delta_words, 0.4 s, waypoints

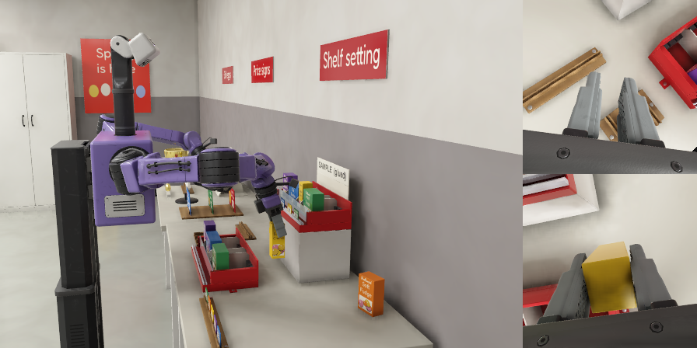R 56 439 1450, 30 95 7, 22 0 -98, 40. L -182 379 2005, 60 71 -37, -53 0 -85, 20. Base. Camera 628, 0 18 98, 100 0 0

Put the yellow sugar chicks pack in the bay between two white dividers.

R left 55 up 26 away 30 cw 29 close 6 L right 0 B500500500
